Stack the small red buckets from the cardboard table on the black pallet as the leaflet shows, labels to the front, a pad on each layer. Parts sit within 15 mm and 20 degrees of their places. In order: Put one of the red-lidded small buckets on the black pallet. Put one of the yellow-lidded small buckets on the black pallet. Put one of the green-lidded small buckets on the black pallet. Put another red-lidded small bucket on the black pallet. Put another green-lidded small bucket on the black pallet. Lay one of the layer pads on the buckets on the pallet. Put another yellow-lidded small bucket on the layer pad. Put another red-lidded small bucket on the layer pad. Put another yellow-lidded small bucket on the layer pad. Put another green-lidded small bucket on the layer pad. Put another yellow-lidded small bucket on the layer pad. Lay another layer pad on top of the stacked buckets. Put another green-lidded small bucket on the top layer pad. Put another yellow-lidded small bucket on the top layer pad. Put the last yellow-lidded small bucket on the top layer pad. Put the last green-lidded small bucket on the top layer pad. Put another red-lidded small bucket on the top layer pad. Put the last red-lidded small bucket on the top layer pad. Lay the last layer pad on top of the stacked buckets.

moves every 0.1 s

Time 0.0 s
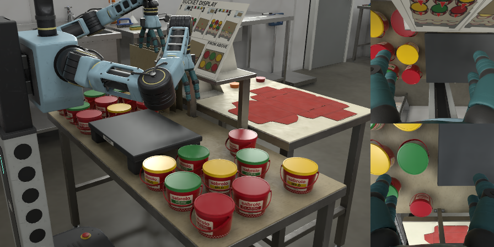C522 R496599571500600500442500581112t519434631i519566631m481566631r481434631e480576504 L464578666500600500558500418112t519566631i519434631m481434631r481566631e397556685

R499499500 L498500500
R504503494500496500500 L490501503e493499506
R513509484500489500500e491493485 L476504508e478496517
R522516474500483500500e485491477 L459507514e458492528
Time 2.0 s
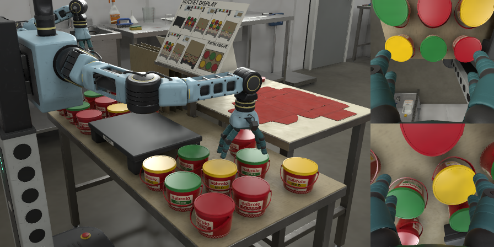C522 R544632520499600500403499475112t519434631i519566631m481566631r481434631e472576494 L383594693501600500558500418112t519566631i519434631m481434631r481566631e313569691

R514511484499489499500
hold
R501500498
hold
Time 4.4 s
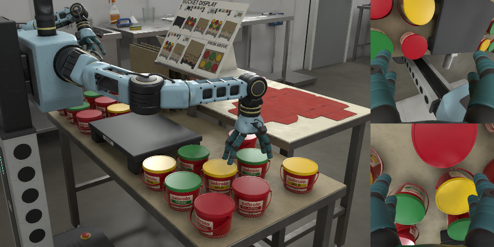C522 R547633517500600500405500469112t519434631i519566631m481566631r481434631e473577495 L399591677534581452565443450112t519566631i519434631m481434631r481566631e310571689

L554456479437462479500e487500490
L556452494429455484500e487499490
Re500500500 L557456514421449492500e488498490
L553473536414444502500
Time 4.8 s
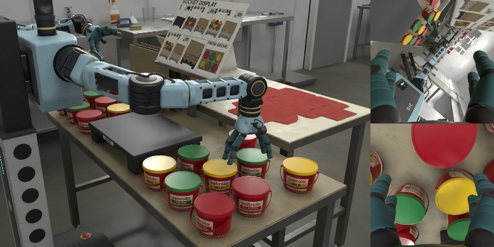C522 R547633517500600500405500469112t519434631i519566631m481566631r481434631e473577495 L419575675573524436557428539112t519566631i519434631m481434631r481566631e306570686

L546502556408441514500
L534541570404438524500
L516580574404437533500
L494612569410437541500
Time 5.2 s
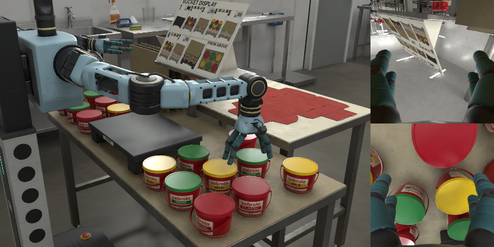C522 R547633518500600500405500469112t519434631i519566631m481566631r481434631e473577495 L431588698599504489510522597112t519566631i519434631m481434631r481566631e304570684

L471628557419439546500e498493498
L451624544432442548500
L439607533445447549500
L434581525457454547500
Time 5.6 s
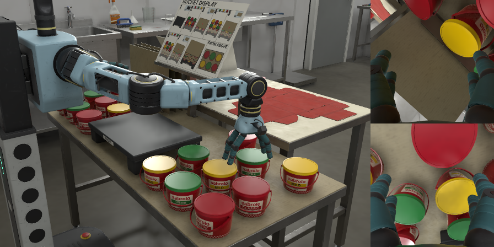C522 R547633517500600500405500469112t519434631i519566631m481566631r481434631e473577495 L416627715576559525436565540112t519566631i519434631m481434631r481566631e304568684

L436553519466460544500
L441529514472467540500
L448512507476472536500e514498511
L456500502479478531500e513497511
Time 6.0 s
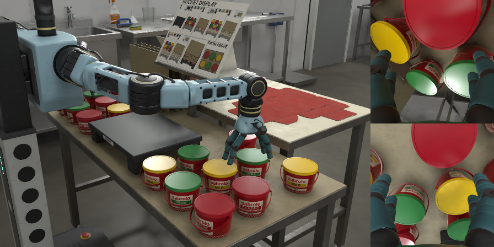C522 R547633518500600500405500469112t519434631i519566631m481566631r481434631e473577495 L396638719533592521407536493112t518566631i519434631m481434631r481566631e307567686

L462492496481482527500e513497510
L469488492483486522500
L475486489485489518500
L481487490488492514500
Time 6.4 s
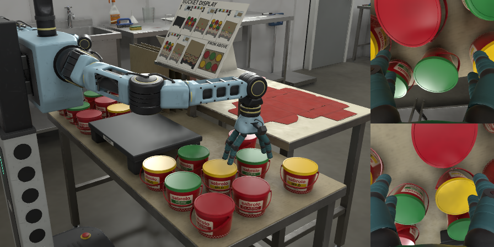C522 R547633518500600500405500469112t519434631i519566631m481566631r481434631e473577495 L386635716508599506404509473112t519566631i519434631m481434631r481566631e310566689

L486489492491495511500
L491493495
hold
hold
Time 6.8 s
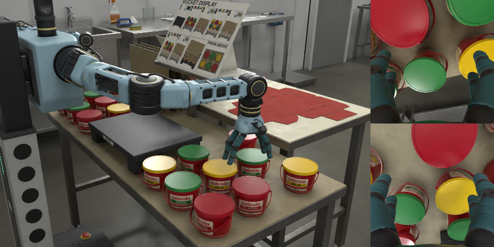C522 R547633518500600500405500469112t519434631i519566631m481566631r481434631e473577495 L383633715500600500405500470112t519566631i519434631m481434631r481566631e311567690

hold
hold
R499496500e500498500 L499497500e501496501
R499490500e500491500 L499490499e501489501
R499480499e500483500 L499481499e501482501
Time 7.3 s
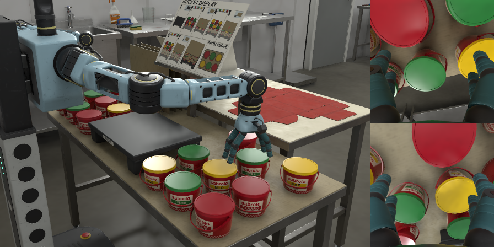C522 R547631518500600500405500469112t519434631i519566631m481566631r481434631e473577495 L383631714500600500405500470112t519566631i519434631m481434631r481566631e311565690

R499472499e500477500 L499472499e501477501
R498469499e500475500 L499470500e501475501
R499470500e500474501 L499470500e501474501
R499471500e501472501 L499471500e501472501
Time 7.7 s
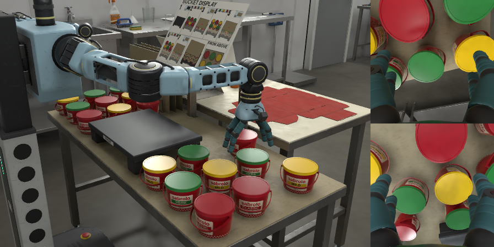C522 R547622517500600500405500469112t519434631i519566631m481566631r481434631e473569495 L383621714500600500405500470112t519566631i519434631m481434631r481566631e311557690

R499470500e501471501 L499471500e501471501
R499471500e500471500 L499472500e501470501
R499476500e500473500 L499477500e502472501
R499485500e500481501 L499485499e502480501
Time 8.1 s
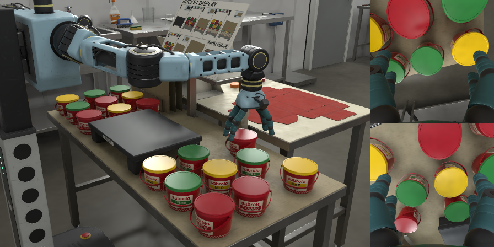C522 R547613517500600500405500469112t519434631i519566631m481566631r481434631e473559495 L383613714500600500405500470112t519566631i519434631m481434631r481566631e311548690

hold
hold
L499499500
hold
hold
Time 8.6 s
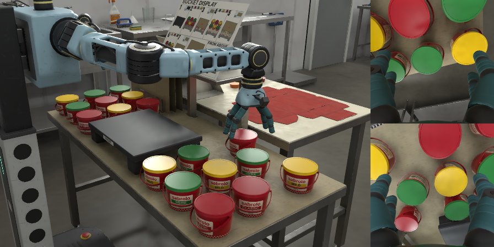C522 R547612518500600500405500469112t519434631i519566631m481566631r481434631e473556495 L383612714500600500405500470112t519566631i519434631m481434631r481566631e311545690

B500498501
B500491507
B499479516
B499467525
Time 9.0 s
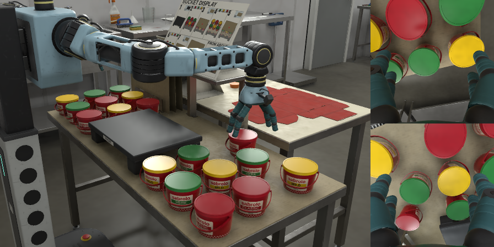C522 R551611519500600499406500466112t519434631i519566631m481566631r481434631e477556494 L381612711500600500406500467112t519566631i519434631m481434631r481566631e311545685

B499456532
B500448538
B500442542
B500440545
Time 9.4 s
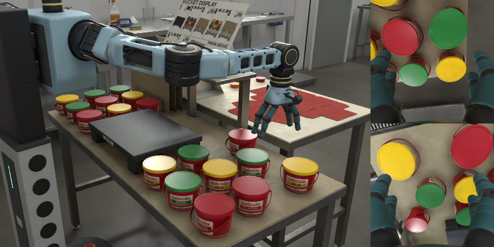C522 R570612521500600500411500455112t519434631i519566631m481566631r481434631e498557489 L380612692500600500410500456112t519566631i519434631m481434631r481566631e312545661

B500440545
B500442543
B499447539
B499456533
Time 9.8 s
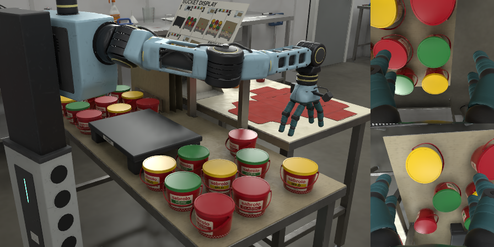C522 R590613526500600500417500445112t519434631i519566631m481566631r481434631e522557486 L380611673500600501416500446112t519566631i519434631m481434631r481566631e316545633

B499466525
B499477516
B500490508
hold
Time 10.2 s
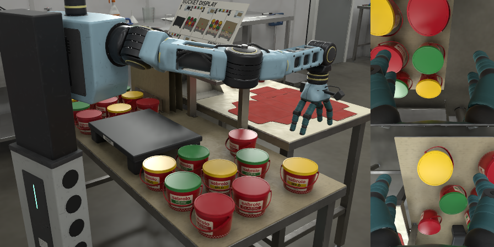C522 R597612529500600500419500441112t519434631i519566631m481566631r481434631e533556485 L380611666500600501418500442112t519566631i519434631m481434631r481566631e319545621

hold
hold
hold
hold
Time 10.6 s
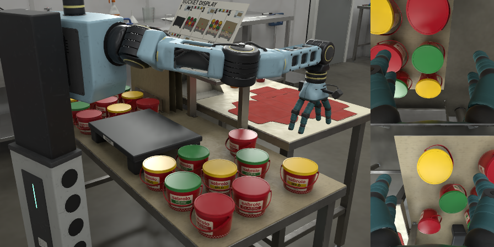C522 R596612529500600500419500441112t519434631i519566631m481566631r481434631e533556485 L380612667500600500418500442112t519566631i519434631m481434631r481566631e319545621

hold
hold
hold
R499511498500498500500 L506507509
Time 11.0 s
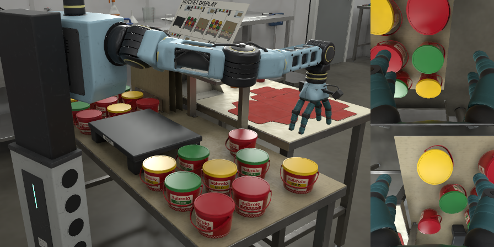C522 R596612529500600500419500441112t519434631i519566631m481566631r481434631e533556485 L380612667500600500418500442112t519566631i519434631m481434631r481566631e319545621

R499525497500496500500 L514514519
R499541495500493500500 L524522531
R499549495500492500500 L530527540
R499549495500492500500 L534531545
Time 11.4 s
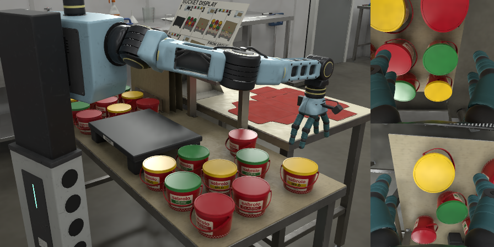C522 R596625528500600500424499435112t519434631i519566631m481566631r481434631e533559486 L388619677500600499418500442112t519566631i519434631m481434631r481566631e326551630

R498543495500493500500 L534532546
R498529496500495499500 L535533546
L534532545
L531529541
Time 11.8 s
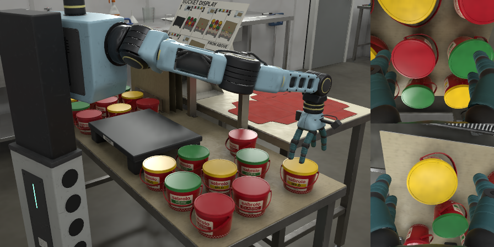C522 R596635527500600500427500431112t519434631i519566631m481566631r481434631e533562487 L399630693500600499418499442112t519566631i519434631m481434631r481566631e341562640

L526525535
L517516523
L509508512
hold
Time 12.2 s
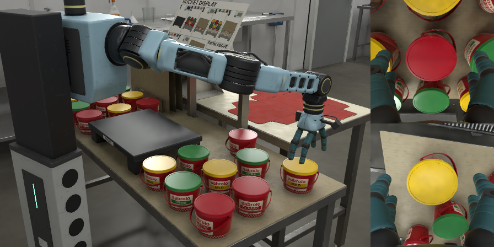C522 R596635527500600500427500431112t519434631i519566631m481566631r481434631e533562487 L405635700500600499418500442112t519566631i519434631m481434631r481566631e353568645

hold
hold
L499500500500500500500
hold
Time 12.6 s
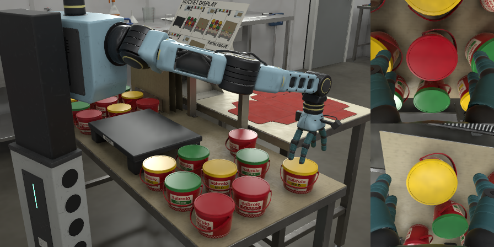C522 R596635527500600500427500431112t519434631i519566631m481566631r481434631e532562487 L405635700500600500418500442112t519566631i519434631m481434631r481566631e353568645

hold
R499499500
L496506503
L491517509
L490530512e512509500
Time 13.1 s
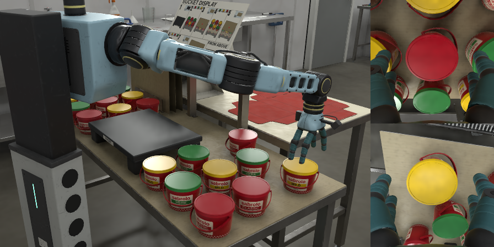C522 R596635527500600500427500431112t519434631i519566631m481566631r481434631e533562487 L404637701500600500418500442112t519566631i519434631m481434631r481566631e354568645

L491539511e516511501
L494540506
L497534502
L499524500
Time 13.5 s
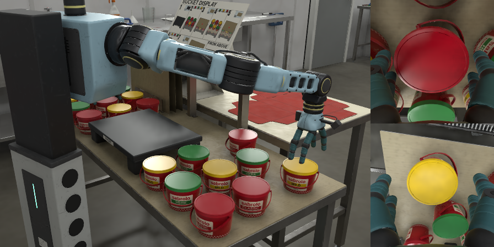C522 R596635527500600500427500431112t519434631i519566631m481566631r481434631e533562487 L402650704500600499418500442112t519566631i519434631m481434631r481566631e359572645

hold
hold
L499502499
hold
hold
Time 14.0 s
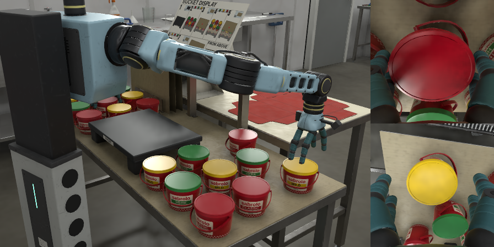C522 R596635527500600500427500431112t519434631i519566631m481566631r481434631e533562487 L402653704500600500418500442112t519567631i519433631m481433631r481567631e360573645

Lt500493503i500511504m500511504r500490504
Lt500477505i500536506m500536506r500465506
Lt500461504i500559501m500559501r500441500
Lt500456502i500567496m500567496r500434495
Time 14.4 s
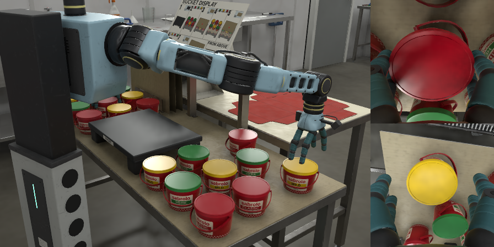C522 R596635527500600500427500431112t519434631i519566631m481566631r481434631e533562487 L402652704500600500418500442108t519561632i519437632m481437632r481562632e360573645

R499499500 L499499500
L499486500t499460502
L499469499500501500500
L500448499500502500500
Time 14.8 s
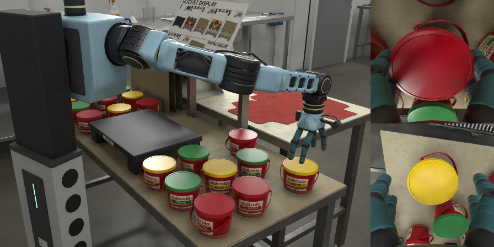C522 R596635527500600499427500431112t519434631i519566631m481566631r481434631e533562487 L402648705500600500418500443107t520560632i519437632m481437632r481560632e359572645

L500433498500504500500
L503427494500504500500
L509430487500505500500
L521448473500505500500
